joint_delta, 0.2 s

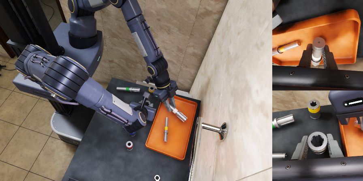R joints 13 53 0 94 40 47 47, 498 -116 36, 3 75 -67, 100 -4 0, 38. L joints -33 68 -15 78 -5 11 3, 612 -94 35, 46 -28 -84, 47 88 -4, 21. Torso joints 504. Camera 587 -566 844, -17 53 -83, 95 31 0

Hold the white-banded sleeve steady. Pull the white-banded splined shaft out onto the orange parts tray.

R500500500500500501500490 L494517487502491470495479
